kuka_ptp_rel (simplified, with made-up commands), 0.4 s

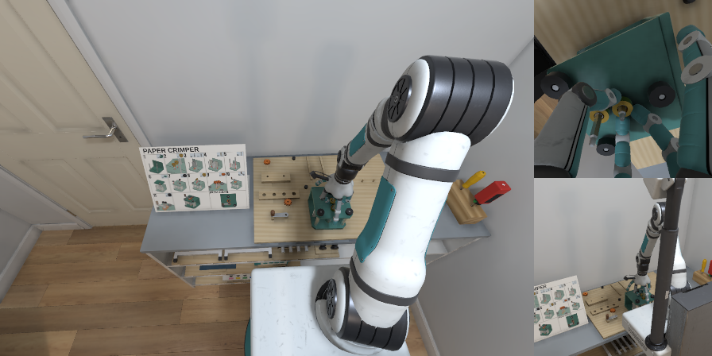R joints 14 26 128 -1 26 66, 456 -98 140, 1 -1 -100, 19 -98 1, 19, tips 0 -17 146, 89 -29 145, 10 14 146, -11 14 146, -89 -29 145. Torso joints 768. Base. Camera 15 183 905, 59 -3 -81, -5 -100 0

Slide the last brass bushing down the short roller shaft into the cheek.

PTP_REL {A1 -0.01, A2 0.04, A3 -0.05, A4 0.00, A5 0.03, A6 0.01}
GRIP(22.2)
SET_thumb({thumb_x 0.0, thumb_y -9.0, thumb_z 4.0})
SET_middle({middle_x 4.1, middle_y 8.0, middle_z 4.0})
SET_ring({ring_x -5.4, ring_y 6.7, ring_z 3.4})
